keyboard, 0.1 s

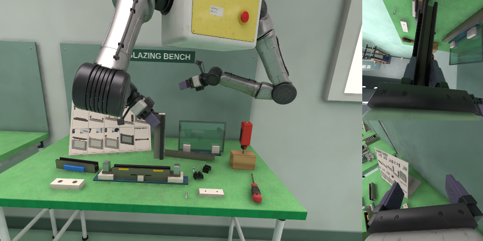R 36 89 1074, -76 34 55, 59 0 81, 94. L -93 209 732, 70 72 -1, 1 0 100, 30. Base. Camera 455, 1 26 96, 100 -4 0

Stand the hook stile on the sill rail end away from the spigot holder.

L> d18 f2 s8 x30
